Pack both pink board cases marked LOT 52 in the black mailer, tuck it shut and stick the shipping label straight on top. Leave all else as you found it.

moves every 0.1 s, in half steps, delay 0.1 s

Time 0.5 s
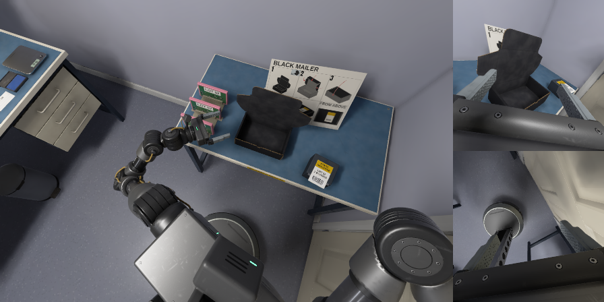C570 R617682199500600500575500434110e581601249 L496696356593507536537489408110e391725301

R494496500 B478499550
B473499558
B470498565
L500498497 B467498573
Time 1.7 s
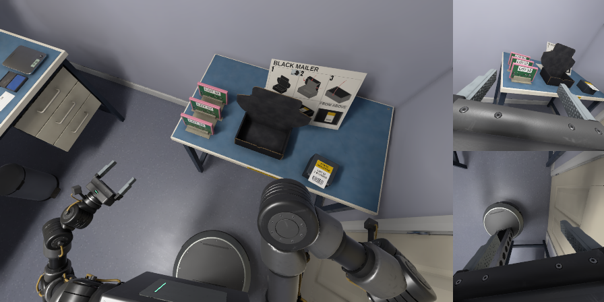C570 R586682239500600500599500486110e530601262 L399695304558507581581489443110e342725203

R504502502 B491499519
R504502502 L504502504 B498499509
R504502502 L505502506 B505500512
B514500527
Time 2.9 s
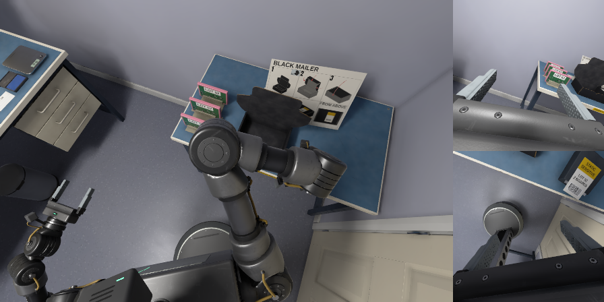C570 R557682295500600500598500521110e497601294 L358696291527507596596489474110e340725174

R505498493 L504498499 B505500496
B511500480
L504498502 B520499467
R502504509 B528499456
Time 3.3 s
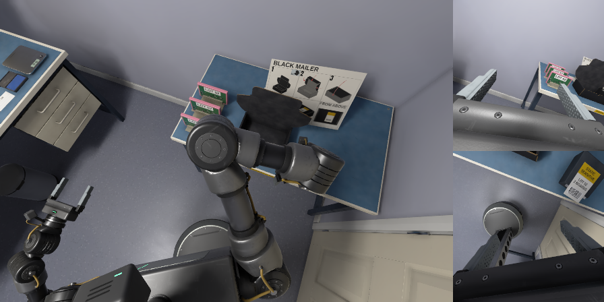C570 R559681295500600501598500518110e495601298 L360695296529506596595489472110e340725177

L501506513 B535498447
R501502504 B541498439
L503498500 B546497432
L504498502 B547497429
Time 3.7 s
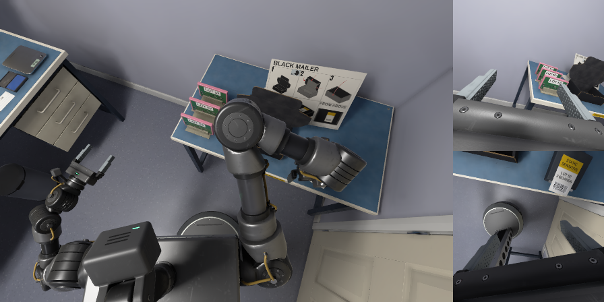C570 R572682295500600500600500501110e510601307 L377696331545507589589489456110e336726213

B548497427
R503502500 B547497428
B545497431
B540497438
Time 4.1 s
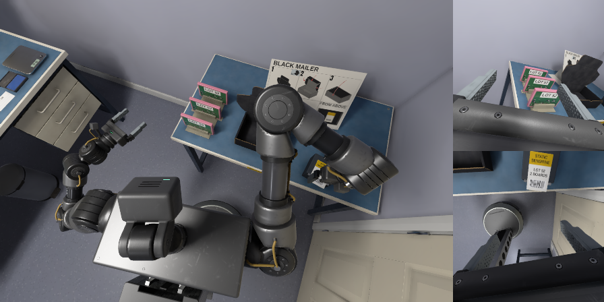C570 R589682290500600500598500479110e531601316 L407696370564507577577489437110e340725263

B535498447
B528499459
R497498497 L496498496 B520499470
B512499481
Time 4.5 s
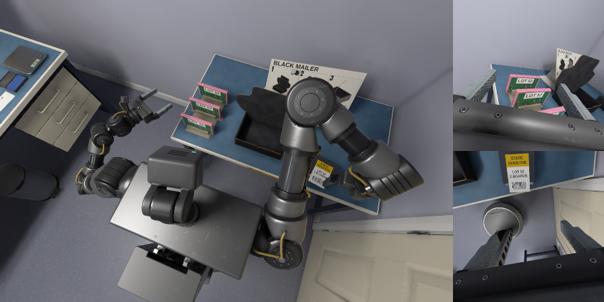C570 R600682285500600500593500464110e547601320 L432696391574507566567489426110e351725299

L495498494
R497498497
hold
hold
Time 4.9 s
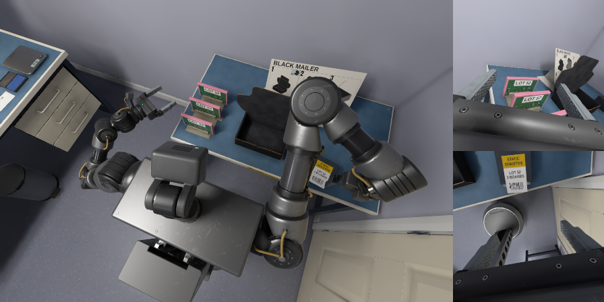C570 R601682285500600500593500463110e550601321 L434695393576507565565489425110e353725305

hold
hold
hold
hold
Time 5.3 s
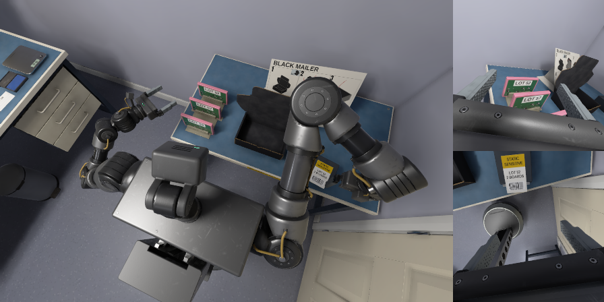C570 R601682285500600500593500462110e550601321 L435696393576507565565489425110e353725305

R499498499
hold
hold
L513512494499514514492 B500500500
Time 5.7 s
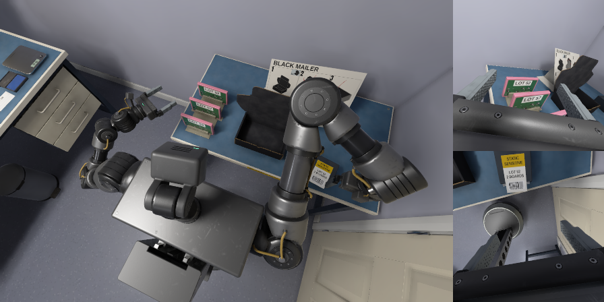C570 R601682284500600500593500462110e550601320 L435695393576507565565489425110e354725305

L525522489497530527484
L531528486498538534500
L531528486498538534479
L531530486497538535500
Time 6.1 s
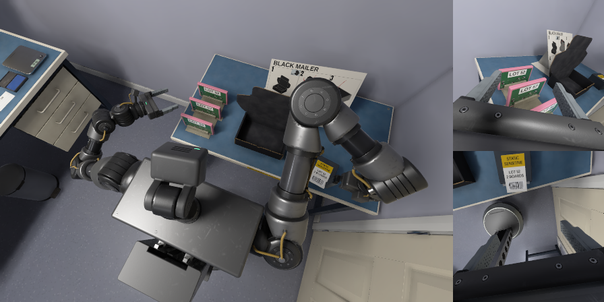C570 R601682284500600500593500462110e550601320 L439700391584522549550499414087e347717314

L529528485497538535492
L528528483497538535500
L525530483498538534492
L524530484499538535500
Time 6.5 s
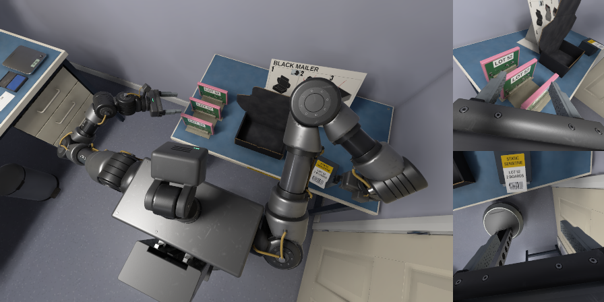C570 R601682284500600500593500462110e550601320 L445706388586544525525506403071e342700330

L522528486497538535491
L522528486497538535500
L522528486497538535492e561476593
L522528486498538537500e567468593
